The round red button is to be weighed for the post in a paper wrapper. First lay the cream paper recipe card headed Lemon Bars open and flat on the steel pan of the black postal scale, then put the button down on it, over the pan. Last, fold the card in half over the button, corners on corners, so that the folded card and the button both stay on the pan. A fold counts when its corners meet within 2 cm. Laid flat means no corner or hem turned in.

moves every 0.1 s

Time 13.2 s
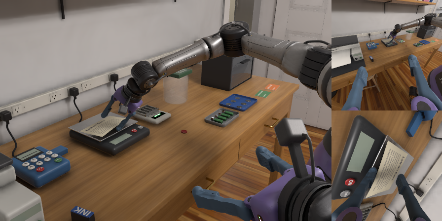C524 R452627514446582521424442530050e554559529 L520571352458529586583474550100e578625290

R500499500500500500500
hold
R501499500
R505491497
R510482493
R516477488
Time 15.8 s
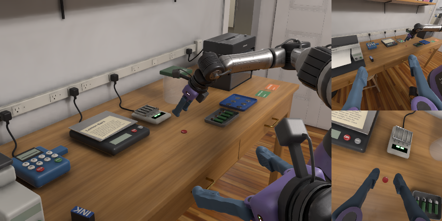C524 R511624530459584535561496579036e609575538 L520571352458529586583474549100e578626290

R510522505496507502500
R505517503
R502508501500501500500
Re501502500
hold
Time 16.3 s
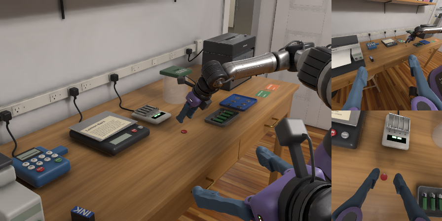C524 R514631532460585535566500575036e612576537 L520571352458529586583474549100e578626290

hold
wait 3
R499500501
hold
hold
hold
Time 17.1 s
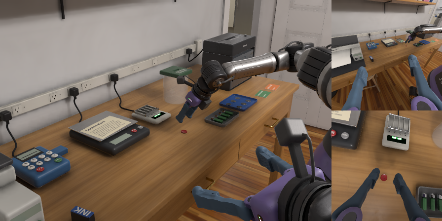C524 R514631532460585535566500575036e612576537 L520571352458529586583474550100e578626290

R499512500
R498523501
R498523501
R499519501500500500497e491493502
R500515500e492491502
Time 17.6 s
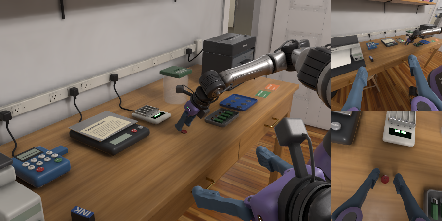C524 R513641533460585535566500575036e608574538 L520571352458529586583474550100e578626290

R501512500e494491502
R500507500
hold
R500502500500500500493
hold
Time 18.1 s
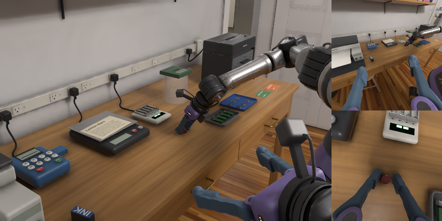C524 R513644533460585535566500575027e607572539 L520571352458529586583474550100e578626290

R499502500e497496501
hold
hold
hold
R499502500500500500494
hold
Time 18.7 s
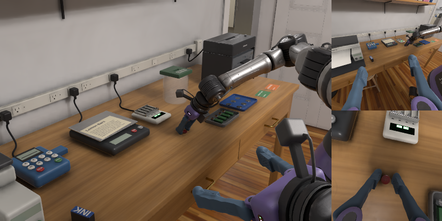C524 R513644532460585535566500575027e606571539 L521571352458529586583474549100e578626290

hold
hold
R500502501500500500490
R500502501500500500490
R500502501500500500490
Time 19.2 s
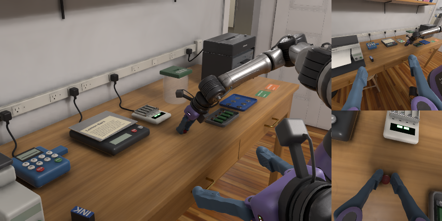C524 R513644532460584535566500575020e606571539 L520571352458529586583474549100e578626290

hold
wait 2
R500491501
R497480501
R489469500
R480464500
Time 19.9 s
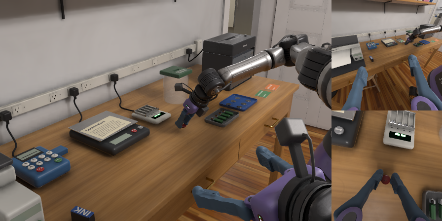C524 R511636533460584535566500575020e607570539 L520571352458529586583474550100e578626290

R472463500
R466466501
R460475501500499500500
R455484500500498500500
R452492500500498500500
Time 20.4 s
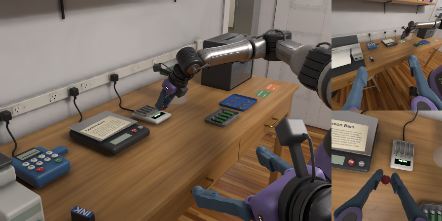C524 R491620533460585534565500576020e589566540 L520571352458529586583474550100e578626290

R452497500500498500500
R451500500500498501500
R451501501500497501500e457488487
R451501501e458487484
R452501501501498501500e456489481
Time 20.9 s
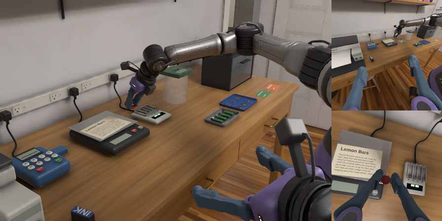C524 R464620533459585532562500579020e564560534 L520570352458529586583474550100e578625290

R454502501501497501500
R459501500
R473501500
R488501501500499500500
R497501502
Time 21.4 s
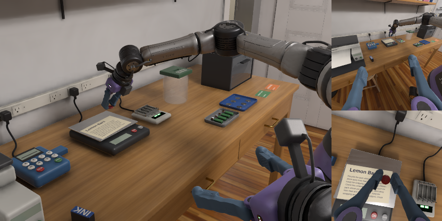C524 R446620533458585531559500580020e548558525 L520571352458529586583474550100e578626290

hold
hold
hold
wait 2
R501500501
hold
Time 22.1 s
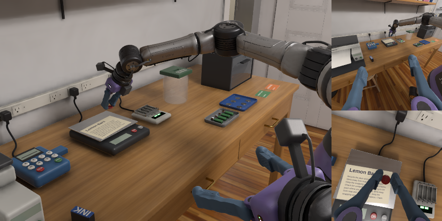C524 R446620533457585531559500581020e548558525 L520571352458529586583474550100e578626290

hold
hold
R502515497500497500500
R504529495500494500500
R503528497500495500500
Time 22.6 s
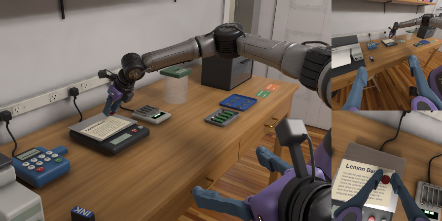C524 R447628532456585529555500584020e548560525 L520571352458529586583474550100e578626290

R501517499500498501512
R501507499
R501502500
hold
R500499500500500500506
